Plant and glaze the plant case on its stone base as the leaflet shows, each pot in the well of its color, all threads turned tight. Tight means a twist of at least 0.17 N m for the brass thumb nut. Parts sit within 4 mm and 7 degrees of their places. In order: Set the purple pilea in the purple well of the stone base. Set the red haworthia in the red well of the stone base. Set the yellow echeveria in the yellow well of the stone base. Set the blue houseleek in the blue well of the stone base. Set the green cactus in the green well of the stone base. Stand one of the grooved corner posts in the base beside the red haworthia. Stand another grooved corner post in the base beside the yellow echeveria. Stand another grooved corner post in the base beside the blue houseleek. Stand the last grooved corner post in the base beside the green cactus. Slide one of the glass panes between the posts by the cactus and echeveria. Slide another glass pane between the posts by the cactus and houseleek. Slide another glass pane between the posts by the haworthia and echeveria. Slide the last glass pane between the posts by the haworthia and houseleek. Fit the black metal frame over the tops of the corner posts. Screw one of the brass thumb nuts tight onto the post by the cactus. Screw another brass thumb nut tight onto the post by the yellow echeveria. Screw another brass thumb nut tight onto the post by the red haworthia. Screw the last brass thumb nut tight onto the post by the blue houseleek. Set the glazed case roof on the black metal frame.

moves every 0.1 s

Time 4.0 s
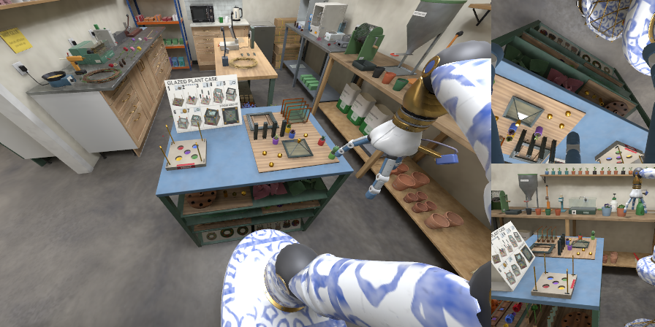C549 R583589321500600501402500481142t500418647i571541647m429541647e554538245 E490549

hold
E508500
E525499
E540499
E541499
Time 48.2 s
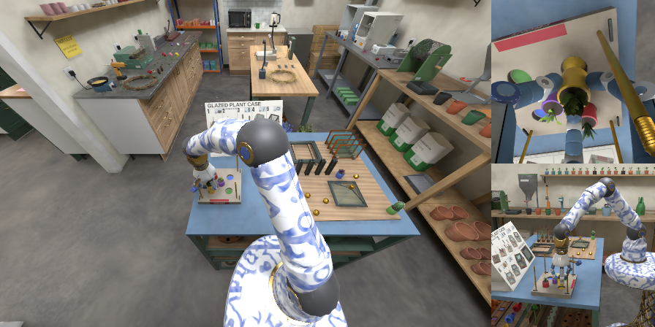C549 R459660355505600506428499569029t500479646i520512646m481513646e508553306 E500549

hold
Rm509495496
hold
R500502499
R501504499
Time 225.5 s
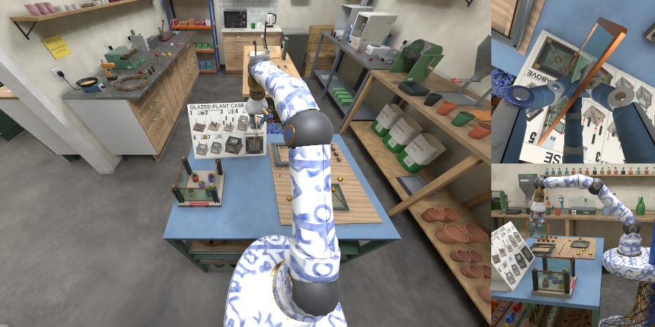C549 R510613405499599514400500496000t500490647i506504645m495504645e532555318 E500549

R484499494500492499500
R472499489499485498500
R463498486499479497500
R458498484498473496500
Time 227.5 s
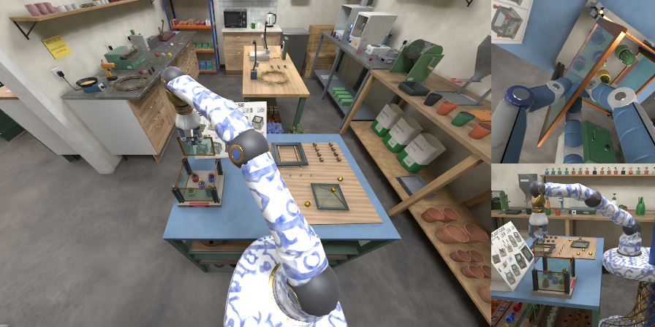C549 R446616380500600505502505400000t500490647i506504645m495504645e502569319 E500549

hold
R500499500
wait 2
R500500500
R500502500
R500504500
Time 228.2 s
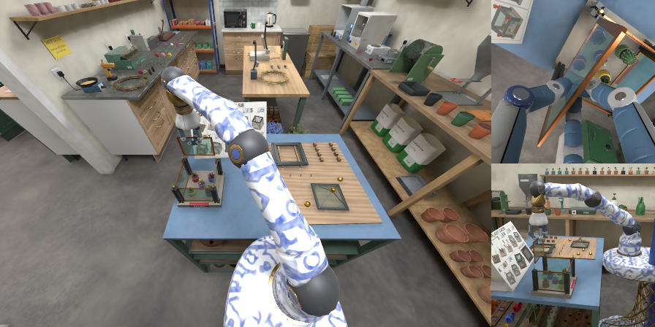C549 R446616380500600505501505400000t500490647i506504645m495504645e502569319 E500549

R501505500501500500500
R501505499
R500505499
R500505500
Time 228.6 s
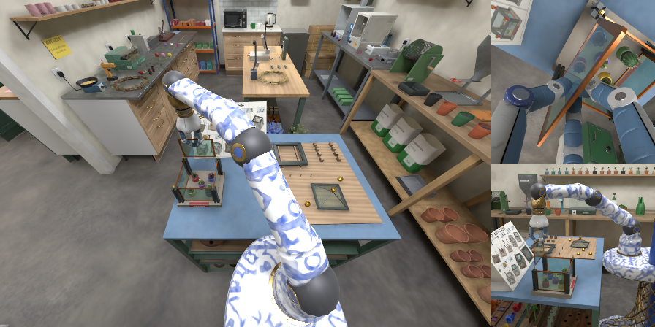C549 R446618380500600505501505400000t500490647i506504645m495504645e503568319 E500549

R500505500
R500504500
R500504500
R501505500
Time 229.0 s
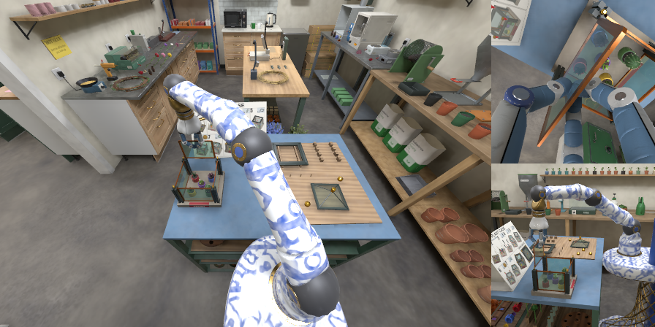C549 R446621380500600505501505400000t500490647i506504645m495504645e504568319 E500549

R501505500
R500505500
R500505500
R500505500
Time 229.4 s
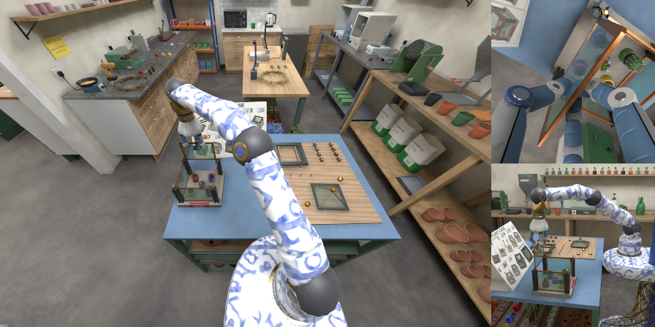C549 R446623380500600505501505400000t500490647i506504645m495504645e504567319 E500549

R500505499
R500504499
hold
hold
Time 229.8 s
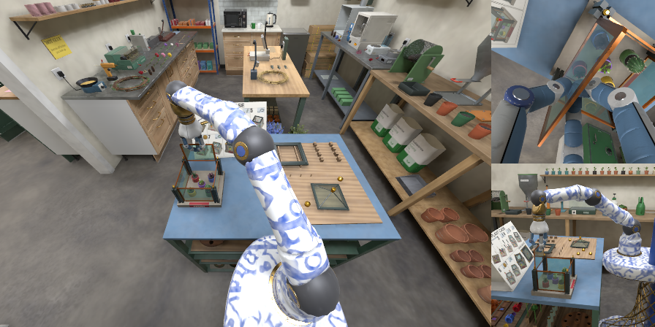C549 R446625380500600505501505400000t500490647i506504645m495504645e505567319 E500549

R500506500
R500515500
R500522500
R500526500
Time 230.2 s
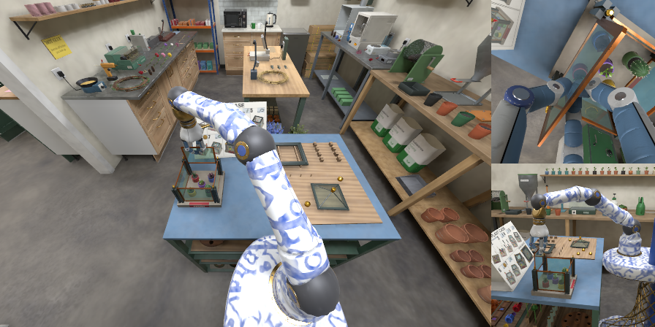C549 R446631380500600505501505400000t500490647i506504645m495503645e505568320 E500549

R500529500
R500529500
R500528500
R500526500
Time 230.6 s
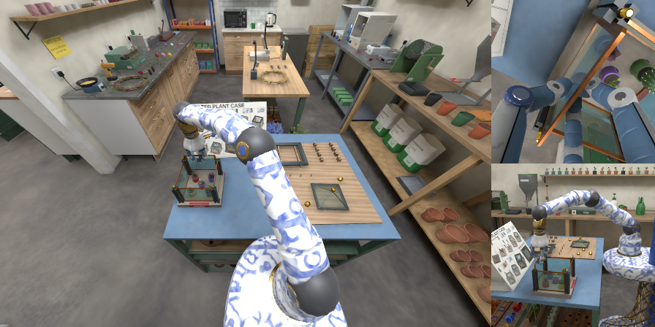C549 R446644380500600505501505400000t500490647i506504645m495503645e506570322 E500549

R500521500
R500514499
R500506499
R500501500
